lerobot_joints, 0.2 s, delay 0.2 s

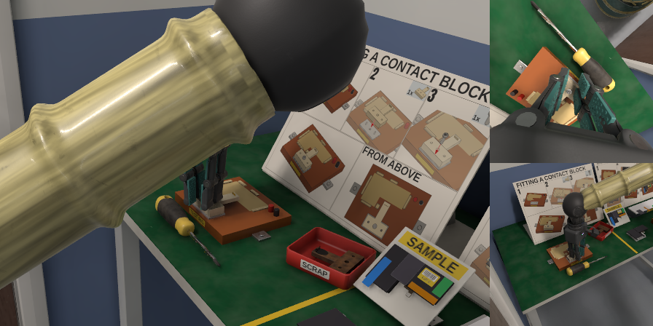R joints 131 35 50 105 -60 -71 -135, 716 -143 57, 0 -1 -100, -16 99 -1, 21. Torso joints 408. Base. Camera 48 -749 529, 72 56 -42, 63 -78 4
{"j1.pos": 131.1, "j2.pos": 34.6, "j3.pos": 50.4, "j4.pos": 105.4, "j5.pos": -60.3, "j6.pos": -71.1, "j7.pos": -135.3, "grip.pos": 18, "t1.pos": 407.6, "forward.pos": 0.0, "left.pos": 0.0, "turn_left.pos": 0.0}

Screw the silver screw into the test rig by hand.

{"j1.pos": 128.8, "j2.pos": 36.7, "j3.pos": 53.7, "j4.pos": 105.5, "j5.pos": -62.8, "j6.pos": -73.4, "j7.pos": -159.1, "grip.pos": 0, "t1.pos": 407.6, "forward.pos": 0.0, "left.pos": 0.0, "turn_left.pos": 0.0}
